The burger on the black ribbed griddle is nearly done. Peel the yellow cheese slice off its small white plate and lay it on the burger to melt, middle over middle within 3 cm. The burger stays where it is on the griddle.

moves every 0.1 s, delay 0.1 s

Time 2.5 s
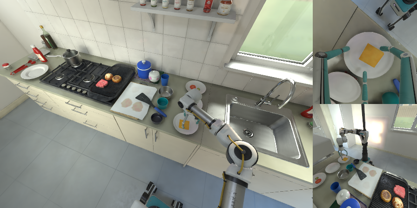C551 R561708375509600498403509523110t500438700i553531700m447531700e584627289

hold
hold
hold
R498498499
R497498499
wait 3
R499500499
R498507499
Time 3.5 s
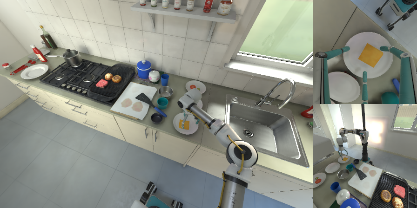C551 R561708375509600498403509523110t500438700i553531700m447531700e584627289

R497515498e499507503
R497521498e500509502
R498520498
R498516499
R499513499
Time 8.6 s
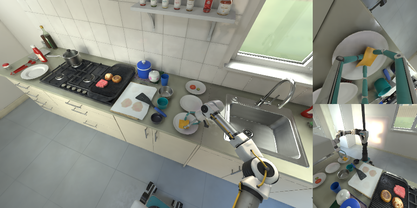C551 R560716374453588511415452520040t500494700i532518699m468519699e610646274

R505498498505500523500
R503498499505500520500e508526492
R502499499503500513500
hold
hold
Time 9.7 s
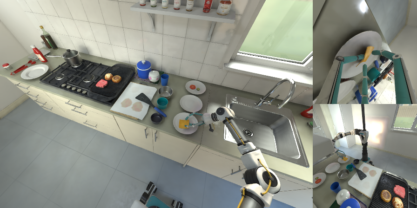C551 R560714375430570517432429516033t500494700i527516701m473516701e613655271

Ri492495500m508495500
Ri491495500m508495500
Ri491495499m509495499
Ri491495499m509495499
Ri491495499m509495499
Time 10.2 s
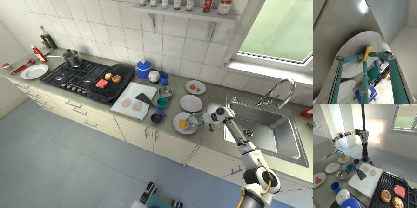C551 R560714375430570516432429516013t500494700i514508701m485508701e613655271

Ri493496499m507496499
hold
hold
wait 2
R495489500m502499499
R492478501
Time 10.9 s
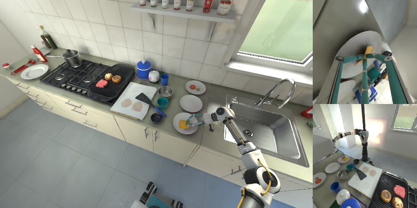C551 R560714375430570516432429516004t500493700i508505701m492504700e613655271

R490464501
R490455501e497480503
R491448501e496475504
R490445501e494472506
R486444502e492474507
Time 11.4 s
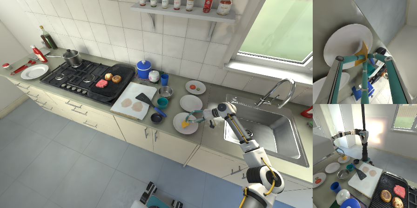C551 R557698375431570517432429516004t500493700i508505701m493504700e612646271

R481445503e490474507
R471449505500501501500e488475508
R460455508500503501500
R450466510500506500500
R444475511500508500500
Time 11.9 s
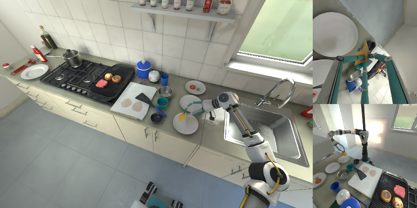C551 R546676378431570518433428517003t500493700i508505701m493504700e608635274

R440483512500508500500e485485509
R439487512500508500500
R438488513501508500500
R438489513501508500500
R438488512501508501500
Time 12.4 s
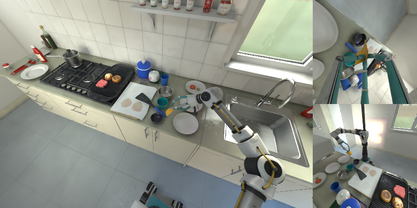C551 R522670384434570526435429525003t500493700i508505701m493504700e600628279

R442490512500507501500e471483515
R458493508500505500500e478485509
R478495504e488491504
hold
hold
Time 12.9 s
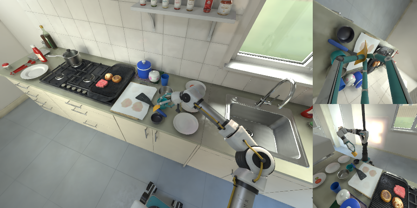C551 R504667388436570531437429530003t500493700i508504701m493504700e593623283

hold
hold
hold
B501502500
B503507501
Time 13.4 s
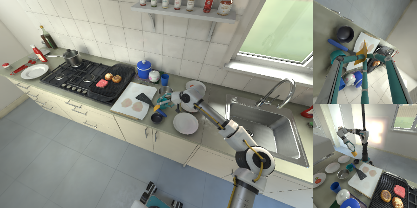C551 R505667388435570531437428530003t500493700i508504701m493504700e592623283

B505515503
B508523505
B511531506
B514538507
B516545509
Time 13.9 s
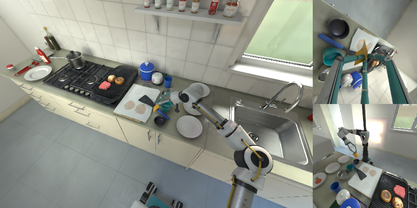C551 R502667389435570531437428530003t500493700i508504701m493504700e589624286

B518551510
B520556511
B522561512
B523565513
B524568513
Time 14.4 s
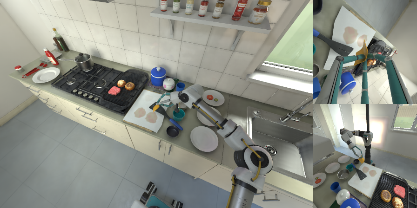C551 R503667389436570531437428530003t500493700i508504701m493504700e592623282

B525570514
B526571514
B526571514
B525570514
B524568514
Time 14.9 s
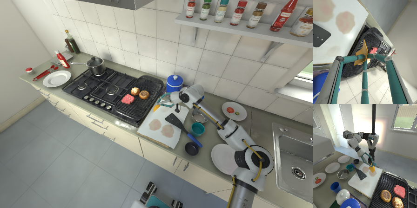C551 R504667388436570531437428530003t500493700i508504701m493504700e591623284

B523566513
B522563513
B521558512
B519553511
B517547509
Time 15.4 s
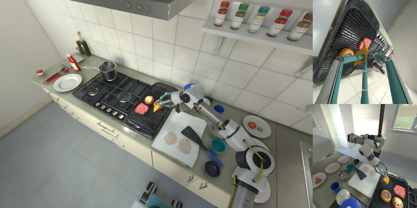C551 R505667387436570531437429530003t500493700i508504701m493504700e595623280

B514540508
B512533507
B509526505
B507518503
B504509502
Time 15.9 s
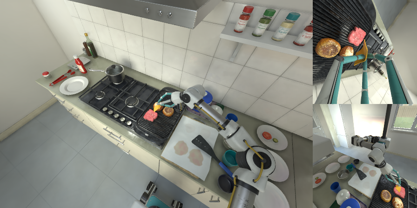C552 R506667387436570531437429530003t500493700i508504701m493504700e595623282

hold
hold
hold
hold
hold
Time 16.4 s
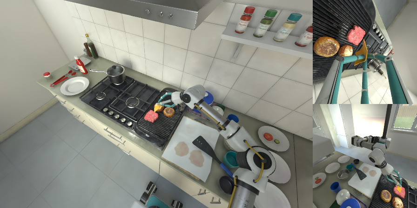C551 R505667388435570531437428530003t500493700i508504701m493504700e593623283

hold
hold
hold
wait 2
R479506502
R460513504500499500500
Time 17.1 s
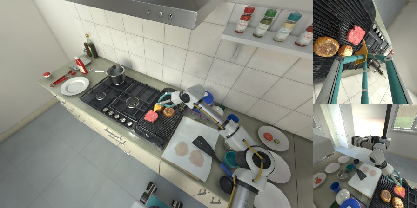C551 R504667388436570531437428530003t500493700i508504701m493504700e592624284

R445520505e470507520
R444520506e468505520
R450521503e473506516
R461523500500499500500e479507513
R485524494e498511504
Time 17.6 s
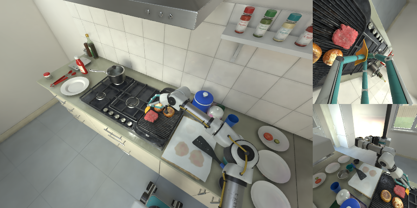C551 R484675390435570530437429530003t500493700i508504701m493504700e580626291

R509524489e517510495
R526523486
R529523485
R523525487
R517526490
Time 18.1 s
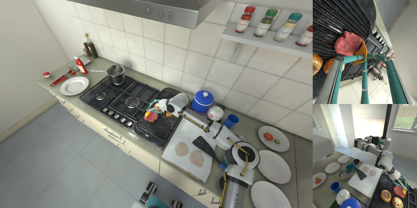C551 R489685385435570530437428529003t500493700i508504701m493504700e589629287

R512526493e513513495
R509523495e509511497
R504515497
hold
hold
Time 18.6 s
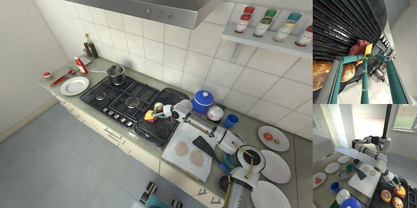C551 R494695383435570530437428529003t500493700i508504701m493504700e592633286

hold
hold
R500498499t500500499
R503497498t500494500i503502499m496502500
R508495495t500487499i510506498m490506499
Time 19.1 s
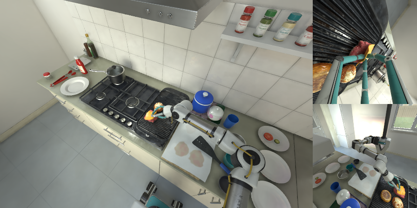C551 R494695383435570530437428529005t500491699i508504700m492504700e593633286

R512492493t500483500i514508500m486508500
R516488491t500484500i514508500m486508500
R517481491t500486500i514508500m486508500
R519473490t500486500i514508500m486508500e515489486
R518462490t500485500i514508500m486508500e513485486
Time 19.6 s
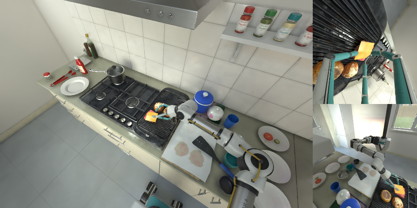C551 R501689380435570530437428529058t500464699i530517699m470518699e599631281

R517452491t500484500i514508500m486508500
R514445492t500484500i515509500m485509500e506479488
R511443494t500486500i513508500m487507500e502478490
R508447495t500492500e499478492
R506455496i503502500m497502500
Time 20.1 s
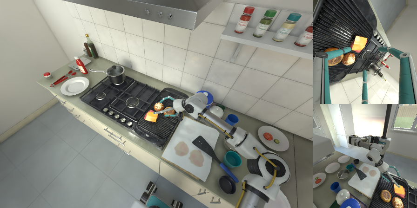C551 R508668377435570530437428529106t500440700i551530700m448529700e601622276

R504471498
R501485498
hold
hold
hold
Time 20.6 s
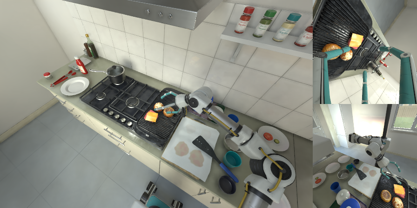C551 R509661376435570530437428529107t500440699i552530700m448530700e601619275

hold
hold
hold
hold
hold
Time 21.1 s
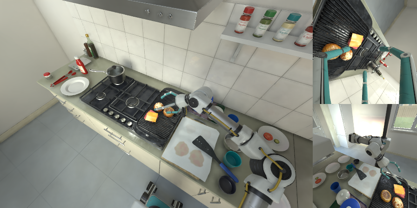C551 R509661376435570530437428529107t500440699i552530700m448530700e601619275

hold
hold
hold
hold
hold
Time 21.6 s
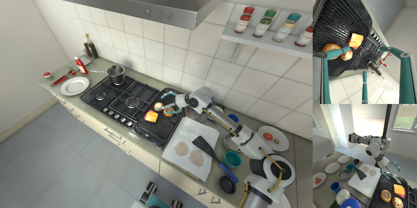C551 R509661376435570530437428529107t500440699i552530700m448530700e601619275

done
